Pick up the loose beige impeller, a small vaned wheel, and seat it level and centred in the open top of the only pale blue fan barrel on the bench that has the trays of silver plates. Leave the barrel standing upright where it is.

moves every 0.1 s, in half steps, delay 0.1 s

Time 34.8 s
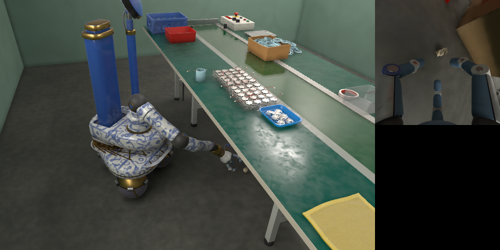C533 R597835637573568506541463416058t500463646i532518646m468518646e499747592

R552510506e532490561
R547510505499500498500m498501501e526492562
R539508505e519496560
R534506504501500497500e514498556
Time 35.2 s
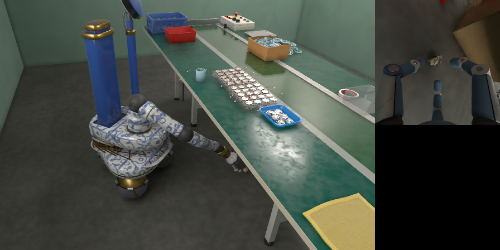C533 R607837638574567506540463416059t500462647i532519646m467519646e505745606

R526504502e508504543
R518502502
hold
R503500501
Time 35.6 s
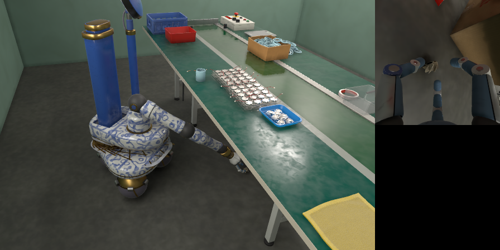C533 R613838639575566506540463416059t500462647i532519646m467519647e506746613

hold
hold
hold
Re506492505
Re512482514
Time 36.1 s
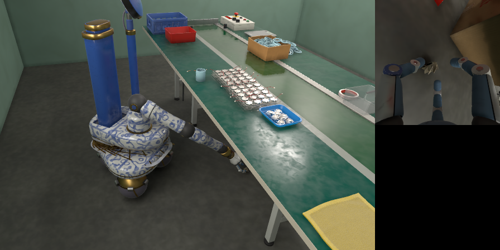C533 R613838639575566506540463416059t500462647i532519646m467519647e506746613

R500500500e514478520
Re512480521
Re510482522
R500500500e507486522
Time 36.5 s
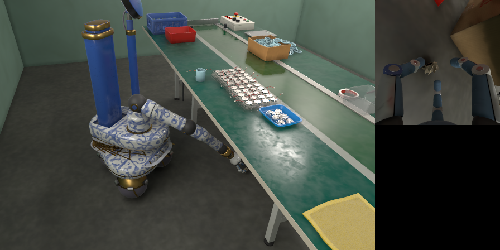C533 R613838639575566507540463416059t500462647i532519646m467519647e509742617

R502506499499502498500e500502522
R504510499501502497500e492518520
R506516501503502498500e486532522
R504520499e481540522
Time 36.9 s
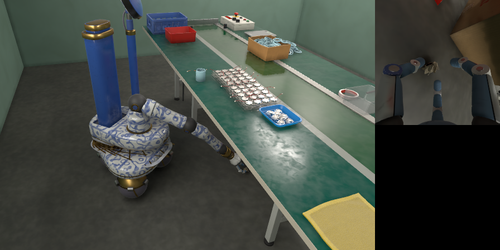C533 R613840639576565506539463416059t500462647i532519646m467519647e508745622

R503520501502502499500
R499520496501504497500
R494520492501504497500e476540529
R499512498503502498500e479530529
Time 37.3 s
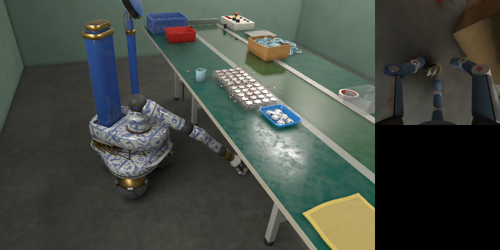C533 R614845638577564506537464414059t500462647i532519646m467519647e503753627

R502502506503502498500e489516520
Re497504509
hold
hold
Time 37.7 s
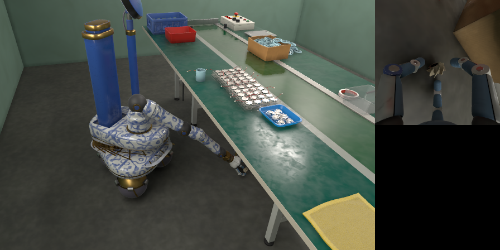C533 R614845639577563506536464414059t500462647i532519646m467519647e501756630

hold
hold
hold
Rt500505500i497498501m504498500
Rt500506500m505497500
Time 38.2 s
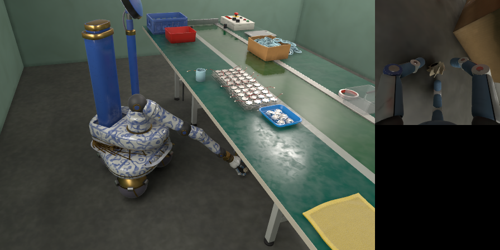C533 R614845639577563506535465413058t500463647i532519646m468519647e501756630

Rt500506500i496497500
Rt500506500i495497500m505497500
Rt500506500i495497500m505497500
Rt500506500i495497500m505497500
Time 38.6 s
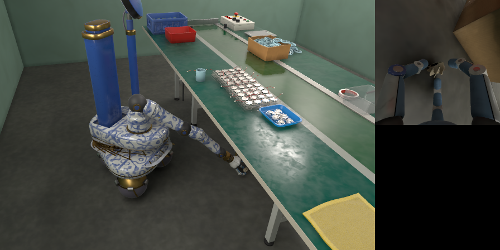C533 R614845639577563506535465413044t500472647i527516647m474515647e501756630

Rt500506500i495497500m505497500
Rt500506500i495497500m505497500
Rt500506500i495497500m505497500
Rt500506500i495497500m505497500
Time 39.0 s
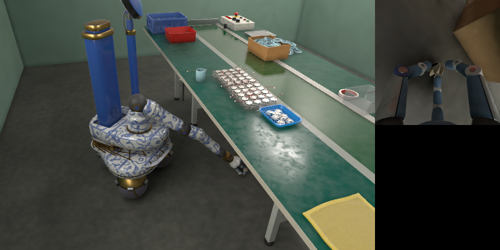C533 R614845639577563506535465413030t500479647i521512647m479512647e501756630

Rt500506500i495497500m505497500
Rt500506500i495497500m505497500
Rt500504500i499499500m505497500
Rt500503498i496497498m503498498
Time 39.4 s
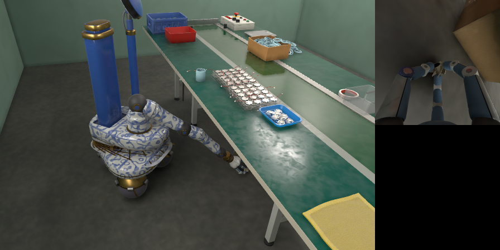C533 R614845639577563506535465413022t500484648i518511648m483510648e501755630

Rt500506497i491495496m507496496
Rt500505497i492496496m505496496
Ri494497497m505497497
hold
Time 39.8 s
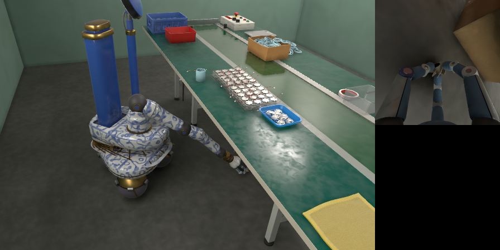C533 R614845639577563506535465413020t500484647i517510647m484510646e501756630

Rt500504498m505497498
hold
hold
hold
R497498499
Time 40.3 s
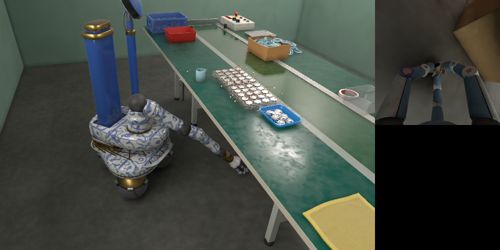C533 R614845639577563506535465413021t500484647i517510647m484510646e501756630

R494496499
R488492496
R478490496
R469490490
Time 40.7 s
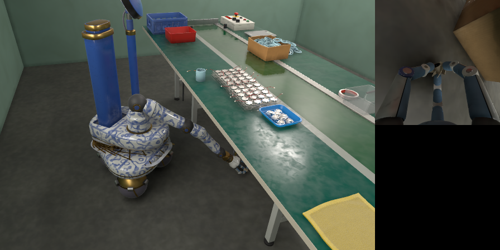C533 R612845638578563506535464413021t500484647i517510647m484510646e508745630

R460494484500500500500
R453496477
R446498471t500505498i494496497m506496497
R444498471i493496497
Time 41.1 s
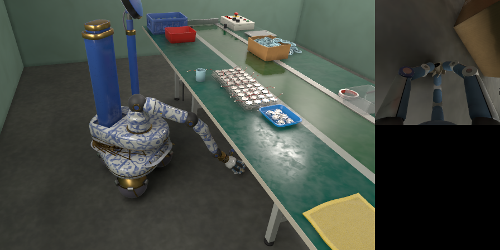C533 R602843634578563506535464413021t500484647i517510647m484510646e512733626

R443500469t500506498i492495497m507496497
R446500471
R452500472
R457500476
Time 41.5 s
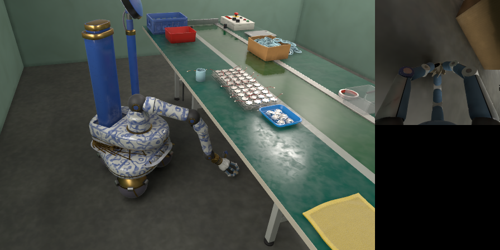C533 R590843628578563506535465413020t500484647i517510647m484510646e514727621

R464498479t500505498i494496497m506496498
R471500486t500504498i495497497m505497498
R479500487e501494502
R490500492e501498504
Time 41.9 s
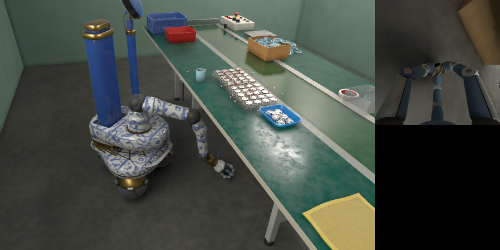C533 R583843624578563506535465413020t500484647i517510647m484510647e514725619

hold
hold
hold
R497498488505508497500
R493496476511518495500
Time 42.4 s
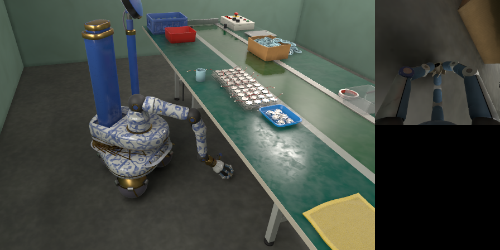C533 R582843623578563506535465413020t500484647i517510646m484510647e514725618

R489496466514524495500
R489496462515524494500
R486494451517526493500
R483494444517528493500
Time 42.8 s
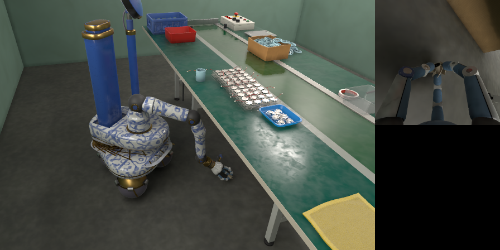C533 R580842615581559499518473405020t500484647i517510646m484510647e513725612

R482494437517530493500
R479494434519532492500
R478492435520532491500
R478492435519530492500
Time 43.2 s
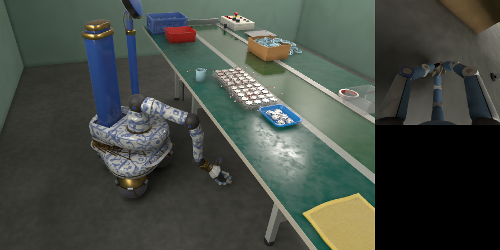C533 R576841602582556488495487401020t500484647i517510646m484510647e511726601

R477494434520530494500e487498456
R475494432520532494500
R474494433519532492500
R473492436519532492500
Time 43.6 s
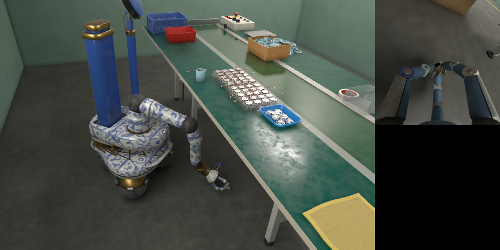C533 R571839587581554477472502404020t500484647i517510646m484510647e508725591

R472494437519532492500
R469494437519532492500
R467494438519532492500
R468494439519530492500
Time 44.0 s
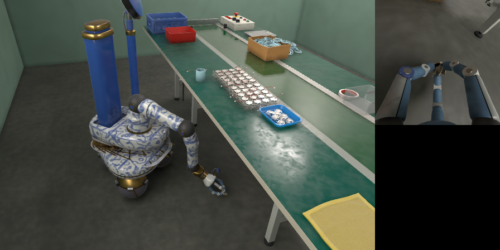C533 R564838573577553466451517415020t500484647i517510646m484510647e502725581

R466496439519530492500e477494463
R464496440520532494500
R462496441520532494500
R461496442519532492500
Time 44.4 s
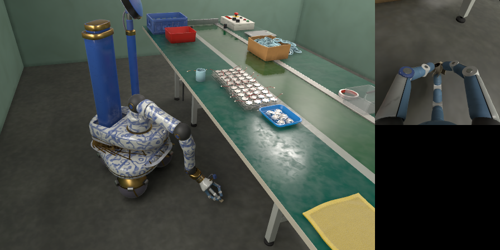C533 R556837560571555457434532432020t500484647i517510646m484510647e497723573

R457498444519532492500
R456498446519532492500
R452498448520530494500
R451500449520530494500
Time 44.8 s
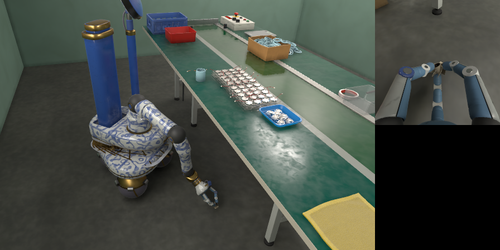C533 R547837548564558449423544454020t500484647i517510646m484510647e489722564

R450500452519532492500
R447500454519532492500
R445500455520530494500
R445502455520532494500
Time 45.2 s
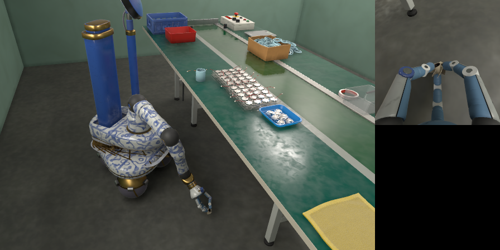C533 R535837537555562444418554479020t500484647i517510646m484510647e480721556

R446504457520532494500e459490472
R446504457519530492500e461492475
R445506455517530493500e456492474
R445508455517528496500
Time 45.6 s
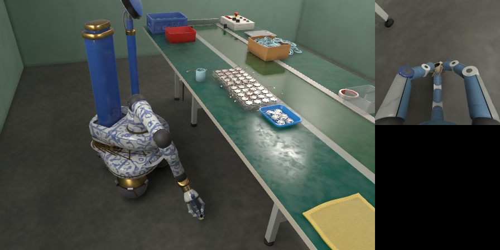C533 R523838528546568442420559506020t500484647i517510646m484510647e470719550

R450510459511516498500
R456512464
R464514472
R470514477500500500500
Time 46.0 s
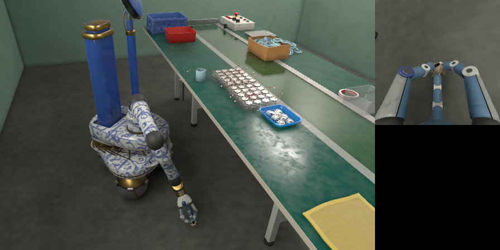C533 R513841520541571442422560518020t500484647i517510646m484510647e462720546

R479514483i495497498m506497497
R485516489
R492514496
R498508497
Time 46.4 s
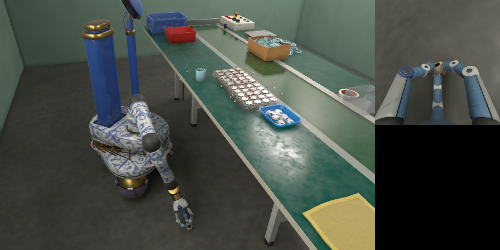C533 R509844517541571442422560518020t500484647i518510647m484510646e459723545

hold
hold
hold
Rt500502499i497499499m502498499
Rt500501500i499500500m501500500
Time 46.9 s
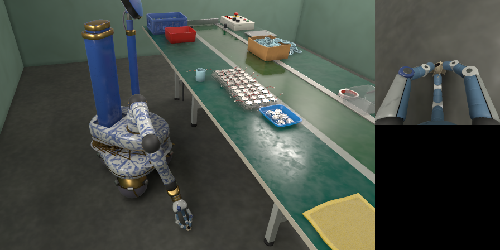C533 R509845516541571442422560518021t500484647i518510647m484510646e459723546

Rt500499500i501501500m499500500
Rt500498500i502501500m499501500
Rt500497500i502501500m498501500
Rt500497500i503501500m497501500
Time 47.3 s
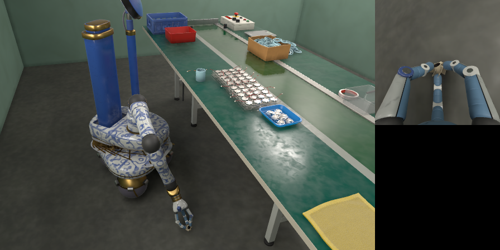C533 R509845516541571442422560518024t500482647i519511647m483511647e459723546

Rt500490500i507504500m492504500
Rt500488500i509505500m491505500
Ri506504500m493504500
Ri502502500
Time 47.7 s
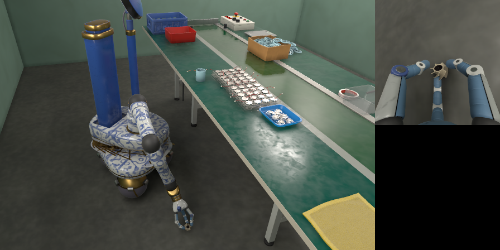C533 R509845516541571442422560518044t500470647i527515647m475515647e459723546

hold
hold
R496498505
R491496511
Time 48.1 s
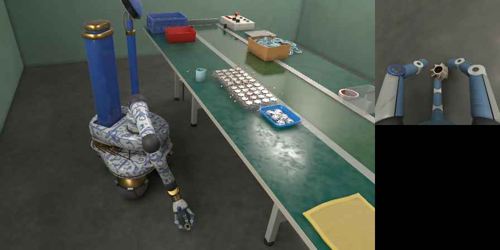C533 R508844517541571442422560518046t500469647i527516647m473516647e459723546

R488496518
R484498523
R480496528
R479492529
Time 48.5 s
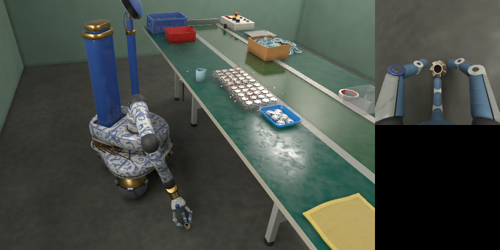C533 R505844521541571442422560518046t500469647i527516647m473516647e458722545

R484490523504500502500
R492488510513502508500
R497482502519502514500e516446499
R498476501523502516500e527434504
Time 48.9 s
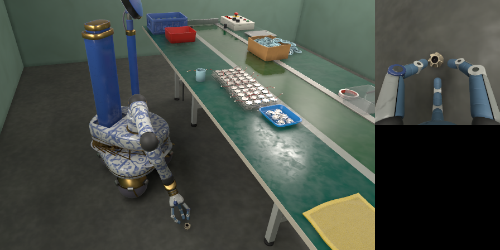C533 R503841525536577448419554523046t500469647i527516647m473516647e458716544

R502472499527502518500
R504466495531502520500
R508466490533504521500
R512470482532504522500
